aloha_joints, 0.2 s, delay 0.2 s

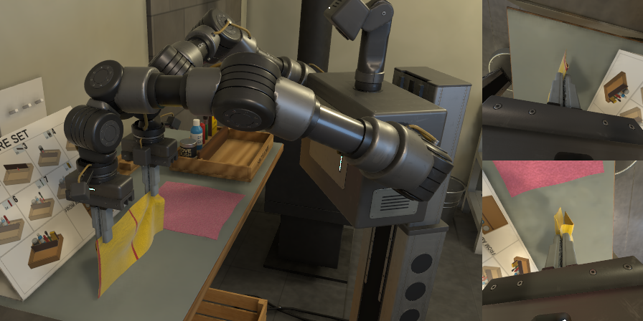R joints 122 -12 -118 67 -71 43 108, 559 27 157, 0 0 -100, -86 52 0, 3. L joints 118 4 -132 55 -75 45 15, 657 192 155, 1 0 -100, 86 -51 0, 2. Torso joints 670. Base. Camera 601 968 638, -23 -89 -40, -97 24 3
[2.068, 0.077, -2.303, 0.953, -1.308, 0.786, 0.262, 0.02, 2.136, -0.202, -2.068, 1.161, -1.234, 0.748, 1.890, 0.02, 0.670, 0.000, 0.000, 0.000]

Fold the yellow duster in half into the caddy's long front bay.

[2.219, -0.006, -2.340, 1.027, -1.296, 0.927, 0.511, 0.00, 2.293, -0.077, -2.128, 1.286, -1.206, 0.860, 1.707, 0.05, 0.670, 0.000, 0.000, 0.000]
